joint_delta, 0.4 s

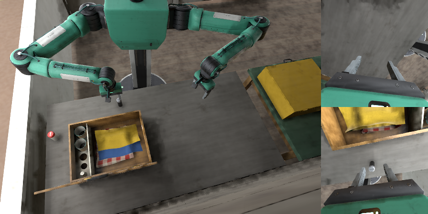R joints 89 44 -95 126 85 -86 72, 451 -152 159, 2 0 -100, 17 -99 1, 55. L joints 112 68 -107 123 99 -88 -6, 465 327 245, -1 0 -100, -87 -49 1, 80. Torso joints 645. Base. Camera 990 27 1092, -45 8 -89, 7 100 6

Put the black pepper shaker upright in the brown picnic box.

R491485504550505493565500 B500500500
